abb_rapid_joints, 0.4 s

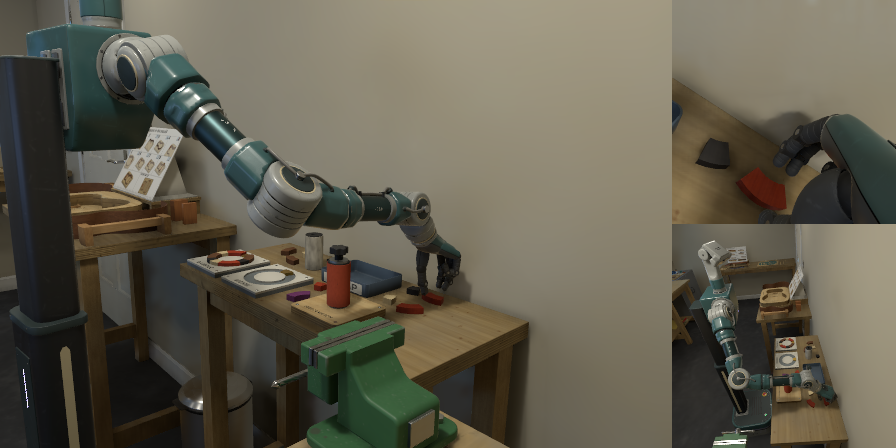R joints 14 51 -16 76 45 -45 11, 558 -455 39, 2 -1 -100, 99 -16 2, 40, tips 15 19 124, 24 75 125, 6 74 125, -10 40 66, -22 39 60. Torso joints 875. Camera -436 -1062 432, 72 66 -22, 68 -74 1
MoveAbsJ [13.8,50.7,-15.7,75.8,45.5,-44.8,10.8], vmax, fine, tool0;
g_MoveTo 40.4;
Set_thumb [15.2,19.0,124.3];
Set_index [23.6,74.6,125.4];
Set_middle [6.0,74.2,125.3];
Set_ring [-10.0,40.1,66.2];
Set_little [-21.7,39.4,59.7];
Set_torso [874.9];

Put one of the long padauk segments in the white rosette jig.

MoveAbsJ [14.3,50.0,-15.8,75.4,44.5,-45.0,11.5], vmax, fine, tool0;
g_MoveTo 32.0;
Set_thumb [15.2,24.0,124.3];
Set_index [23.6,71.1,125.4];
Set_middle [6.0,70.7,125.3];
Set_ring [-10.0,40.1,66.4];
Set_little [-21.0,39.3,59.6];
